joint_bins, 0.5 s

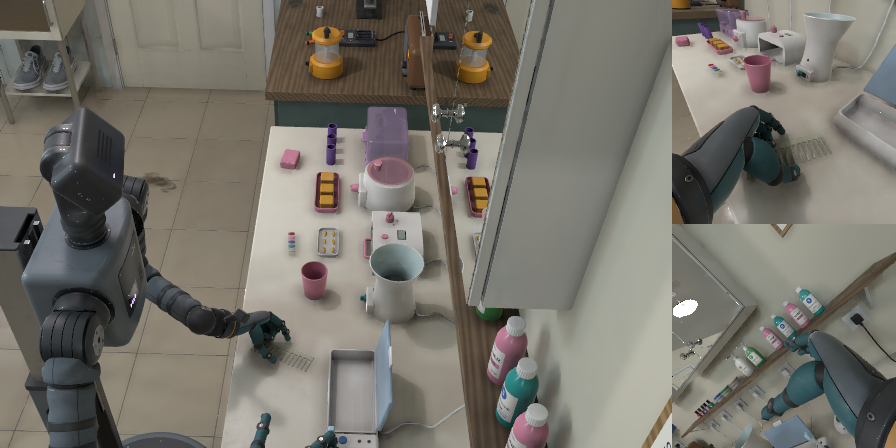R joints 1 43 37 102 113 -52 27, 452 -336 397, 42 91 2, 88 -41 23, 96, tips 15 -12 123, 21 106 124, 4 106 125, -13 107 122, -28 104 102. L joints -13 14 -38 116 -45 -78 123, 376 114 21, 57 -24 -78, -39 -92 0, 37, tips 15 -11 124, 15 -82 125, 6 -43 74, -10 -41 66, -22 -39 59. Torso joints 734. Camera 508 -946 1396, 0 74 -68, 100 2 2

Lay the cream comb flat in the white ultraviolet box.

128 128 128 128 128 128 128 255 128 128 128 128 128 128 128 128 128 128 128 128 128 128 128 128 127 128 123 127 131 131 98 128 128 128 128 128 128 128 128 128 128 128 128 128 128 128 128
